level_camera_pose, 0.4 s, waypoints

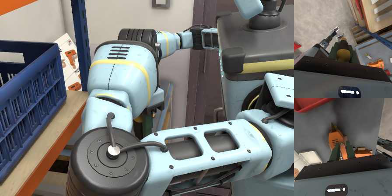R -62 638 1156, 1 100 0, 98 -1 -18, 20. L -13 417 582, 3 100 -2, -60 3 80, 29. Base. Camera 1571, 0 49 87, 100 0 0
R485659539501600500598499482020 L497604396503600498440503580029 B500500500

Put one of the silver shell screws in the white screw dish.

R485660539501600500598499482016 L497604396503600498440503580000
